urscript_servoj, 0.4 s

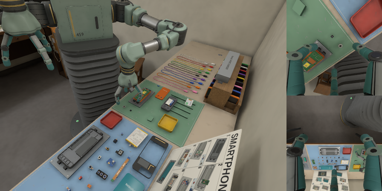R joints 106 49 -74 118 -120 140 111, 390 -230 314, 0 0 -100, 0 100 0, 142, tips 0 -82 147, 71 41 147, -71 41 147. L joints 85 29 -97 114 -129 100 -17, 428 94 60, 0 0 -100, 31 -95 0, 100, tips 0 61 147, 49 -28 147, -49 -28 147. Torso joints 346. Base. Camera 981 -130 584, -66 38 -65, 45 89 6
servoj([1.8567, 0.8472, -1.2891, 2.0541, -2.1018, 2.4508, 1.9290]) # right
rq_move(0) # right
set_thumb([0.000, -0.082, 0.147]) # right
set_index([0.071, 0.041, 0.147]) # right
set_middle([-0.071, 0.041, 0.147]) # right
servoj([1.4872, 0.5054, -1.6940, 1.9911, -2.2492, 1.7456, -0.2953]) # left
rq_move(76) # left
set_thumb([0.000, 0.061, 0.147]) # left
set_index([0.049, -0.028, 0.147]) # left
set_middle([-0.049, -0.028, 0.147]) # left
set_torso([0.346])
set_base([0.000, 0.000, 0.0000])

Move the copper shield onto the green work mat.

servoj([1.4849, 0.5531, -1.6942, 2.0258, -2.2549, 1.7464, -0.2740]) # left
rq_move(132) # left
set_thumb([0.000, 0.048, 0.147]) # left
set_index([0.033, -0.019, 0.147]) # left
set_middle([-0.032, -0.019, 0.147]) # left
set_base([0.000, 0.000, -0.0002])
